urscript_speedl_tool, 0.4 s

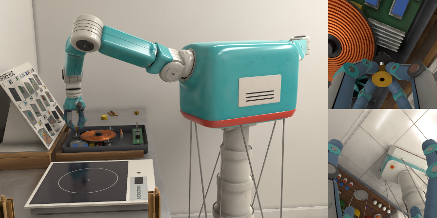R 393 369 1865, 0 100 -1, 7 -1 -100, 126, tips 0 -73 123, 72 0 123, 0 72 123, -72 0 123. L -354 412 1387, 0 100 0, -32 0 -95, 21, tips 0 15 123, 16 0 123, 0 -18 123, -18 0 122. Base. Camera 1296, 0 24 97, 100 0 0

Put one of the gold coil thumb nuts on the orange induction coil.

speedl(in_tool([0.000, 0.000, 0.000, 0.00, 0.00, 0.00]), a=5) # right
rq_move(0) # right
set_thumb([0.000, 0.000, 0.000]) # right
set_index([0.000, 0.000, 0.000]) # right
set_middle([0.000, 0.000, 0.000]) # right
set_ring([0.000, 0.000, 0.000]) # right
speedl(in_tool([0.003, -0.001, 0.014, 0.00, -0.03, -0.57]), a=5) # left
rq_move(243) # left
set_thumb([0.000, 0.000, 0.002]) # left
set_index([0.000, 0.000, 0.000]) # left
set_middle([0.000, 0.000, 0.000]) # left
set_ring([0.000, 0.000, 0.000]) # left
set_base([0.000, 0.000, 0.000])
